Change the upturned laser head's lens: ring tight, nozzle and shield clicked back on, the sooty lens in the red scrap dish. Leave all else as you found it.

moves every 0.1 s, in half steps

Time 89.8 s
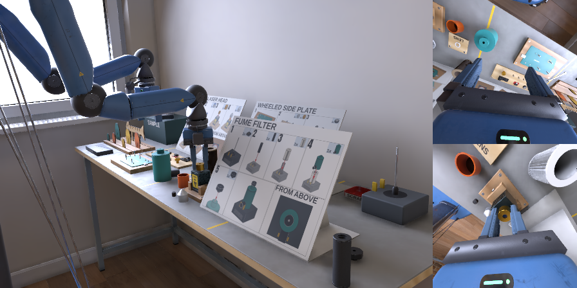C513 R482596544500600500600500494027e412531508 L433564607500600500424500565094e358520583

R500502500500610500500
R500502500500610500500
R500502500500602500510
R500502500500564500508
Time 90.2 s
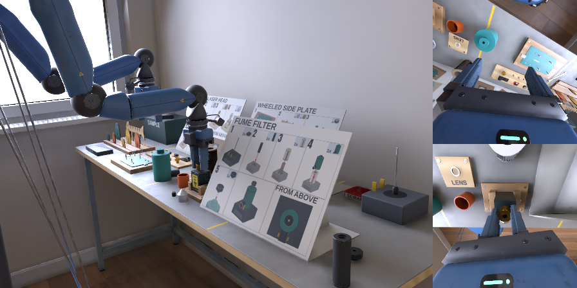C513 R482596544500600500568500426027e412531508 L433564607500600500424500565094e358520583

R500502500500522500500
R500502500500504500500
hold
hold
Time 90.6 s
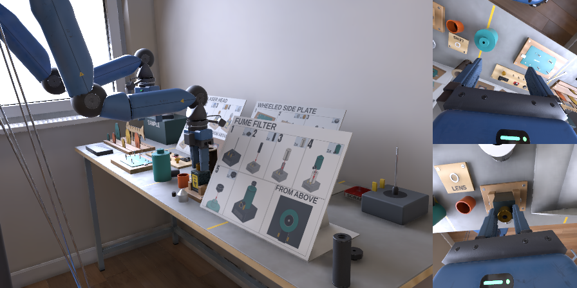C513 R483596544500600500564500423035e412531508 L433564607500600500424500565094e358520583

R500498500500492500500
R500498500500454500500
R500498500500412500500
R500500500500392500500
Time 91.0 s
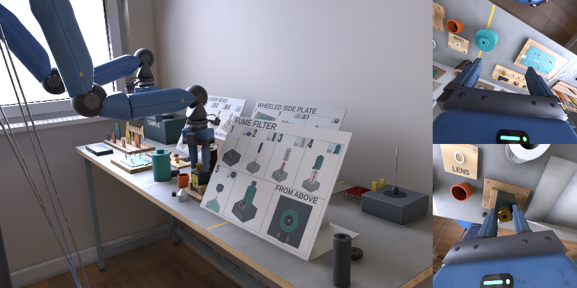C513 R483596544500600500591500459035e412531508 L433564607500600500424500565094e358520583

R500500500500390500500
R500500500500390500500
R498498500500390500500
R498498500500390500500
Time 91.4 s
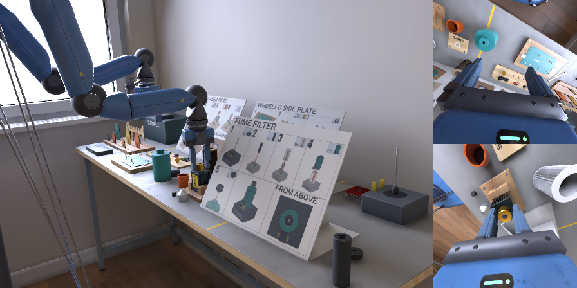C513 R482596544500600500592500540035e412531508 L433564607500600500424500565094e358520583

R500500500500390500500
R500500500500390500500
R500498500500390500500
R500498500500390500500
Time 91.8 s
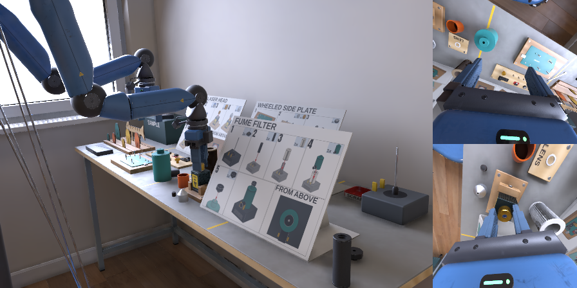C513 R483596544500600500532500595035e411531508 L433564607500600500424500565094e358520583

R500500500500390500500
R500500500500390500500
R500500500500390500500
R500498498500390500500
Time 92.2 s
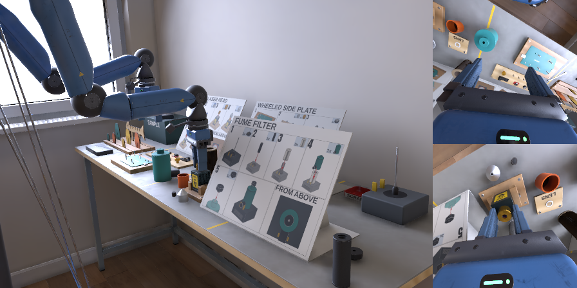C513 R483596544500600500452500587035e412531508 L433564607500600500424500565094e358520583

R500498498500390500500
R498500500500392500500
R498500500498392500500
R500500500498390500500
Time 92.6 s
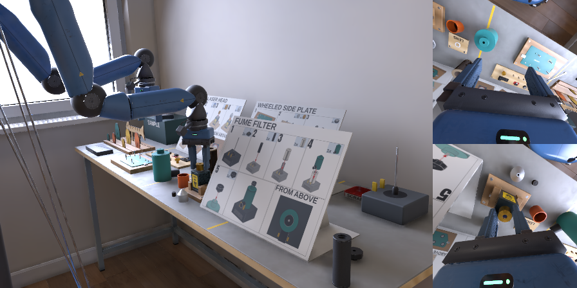C513 R482596544500600500406500534035e411531508 L433564607500600500424500565094e358520583

R500498500500390500500
R500498500500390500500
R500500500500398500481
R500500500500436500500
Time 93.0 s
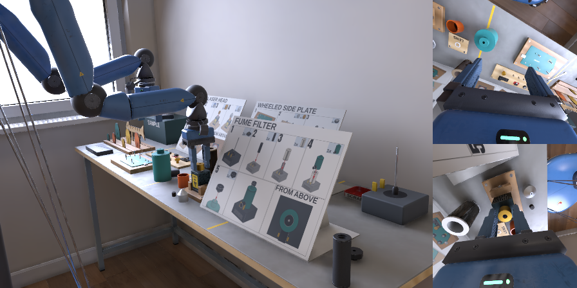C513 R483596544500600500414500450034e412531508 L433564607500600500424500565094e358520583

hold
R500498500500496500500
hold
hold
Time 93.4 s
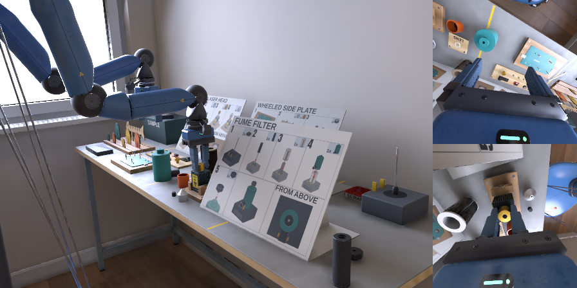C513 R482596544500600500416500446026e412531508 L433564607500600500424500565094e358520583

R500498500500548500500
R500498500500594500500
R500498500500608500500
R500498500500610500500
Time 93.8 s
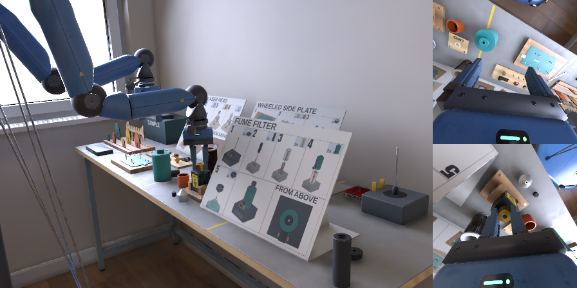C513 R482596544500600500400500508026e412531508 L433564607500600500424500565094e358520583

R500498500500610500500
R500498500500610500500
R500498500500610500500
R500498500500610500500
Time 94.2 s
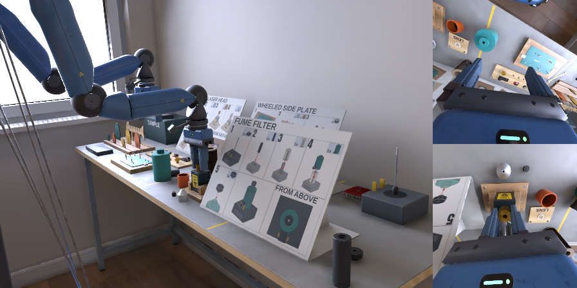C513 R482596544500600500439500579026e412531508 L433564607500600500424500565094e358520583

R500500500500610500500
R500500500500610500500
R500500500500610500500
R500500500500610500500
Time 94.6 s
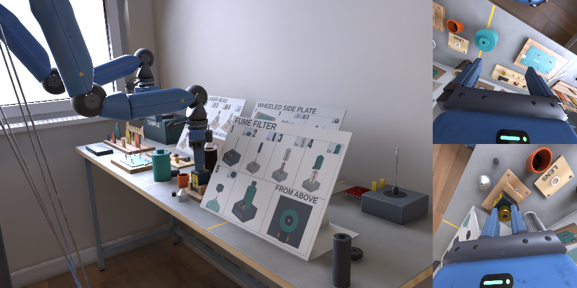C513 R482596544500600500518500598026e412531508 L433564607500600500424500565094e358520583

R500500500500610500500
R500500500500610500500
R500500500500610500500
R500500500500610500500
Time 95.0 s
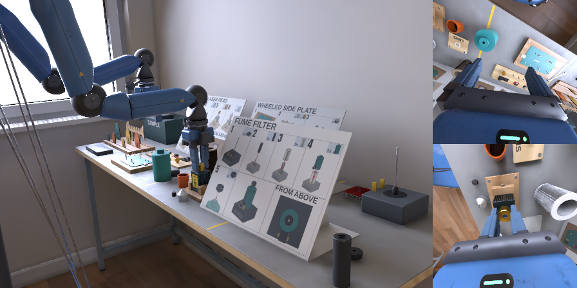C513 R482596544500600500585500553026e412531508 L433564607500600500424500565094e358520583

R500500500500610500500
R500500500500610500500
R500500500500610500500
R500500500500610500500
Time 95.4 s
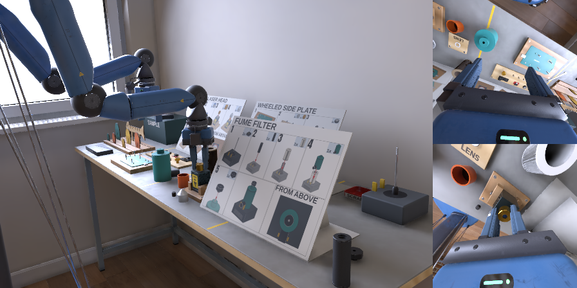C513 R482596544500600500599500483026e412531508 L433564607500600500424500565094e358520583

R500500500500610500500
R500500500500602500510
R500500500500562500509
R500500500500522500500
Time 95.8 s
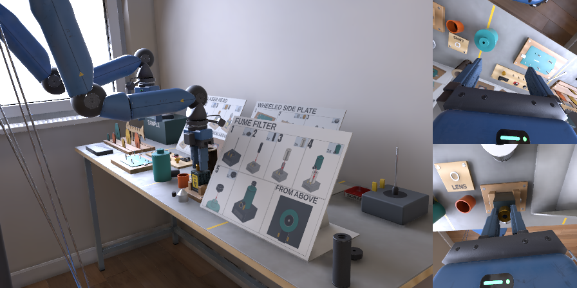C513 R482596544500600500565500424026e412531508 L433564607500600500424500565094e358520583

R500500500500504500500
hold
hold
R500498500500492500500
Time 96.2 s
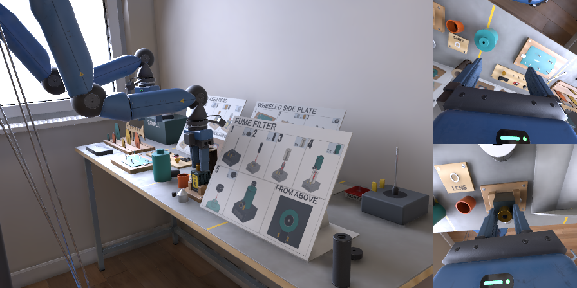C513 R483596544500600500565500424035e412531508 L433564607500600500424500565094e358520583

R500498500500454500500
R500500500500412500500
R498500500500394500500
R500498500500392500500
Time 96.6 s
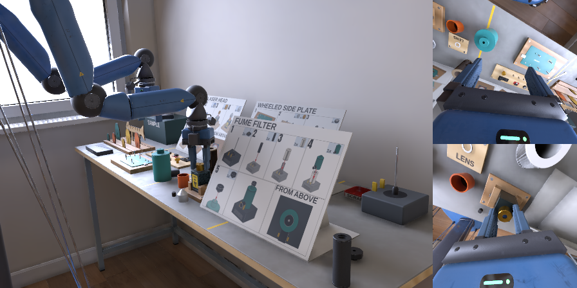C513 R482596544500600500598500478035e412531508 L433564607500600500424500565094e358520583

R500498500500390500500
R500500500500390500500
R498500500500390500500
R498500500500390500500
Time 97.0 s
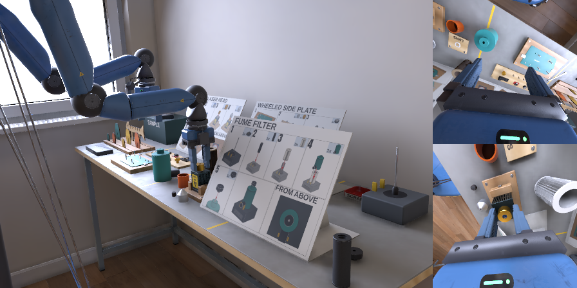C513 R482596544500600500582500557035e412531508 L433564607500600500424500565094e358520583

R500500500500390500500
R500500498500390500500
R500498498500390500500
R500498500500390500500
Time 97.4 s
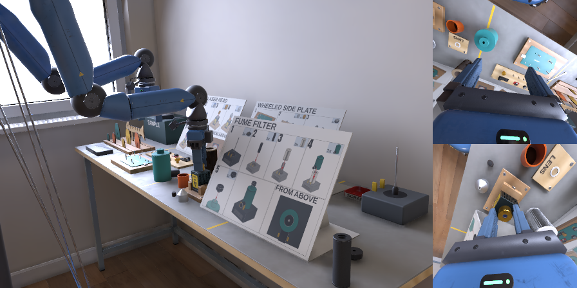C513 R482596544500600500513500599035e411531508 L433564607500600500424500565094e358520583

R500500500500390500500
R500500500500388500500
R500498500500390500500
R500498500500390500500
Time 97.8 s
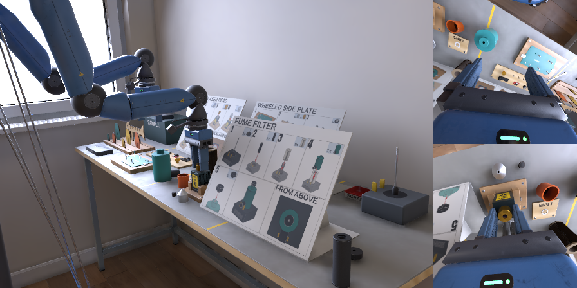C513 R483596544500600500435500576035e412531508 L433564607500600500424500565094e358520583

R500500500500390500500
R500500500500392500500
R500500500500392500500
R500498500500390500500
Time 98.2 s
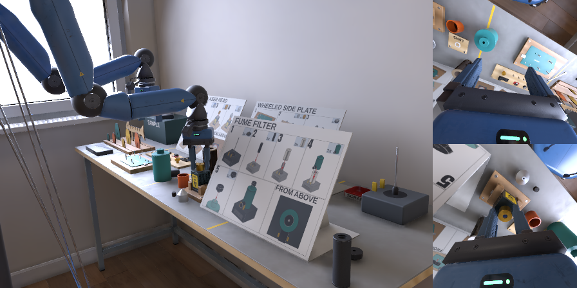C513 R483596544500600500400500503035e412531508 L433564607500600500424500565094e358520583

R498498500500390500500
R498500500500398500481
R500500500500436500500
R500498500500478498500
